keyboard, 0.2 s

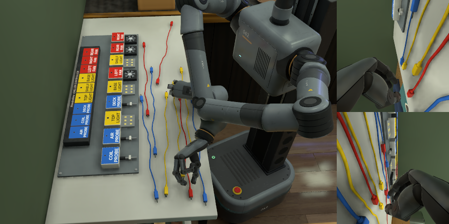R 46 989 1024, -9 60 80, -98 -18 3, 19, tips 17 29 123, 25 64 124, 6 64 124, -13 40 67. L 66 987 601, 7 61 -79, 95 19 24, 19, tips 17 -29 123, 25 -65 124, 6 -64 124, -13 -41 67. Base. Camera 1040, 0 74 67, 100 0 0

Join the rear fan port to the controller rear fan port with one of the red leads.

R> f2 s1 L> d1 f2 s1
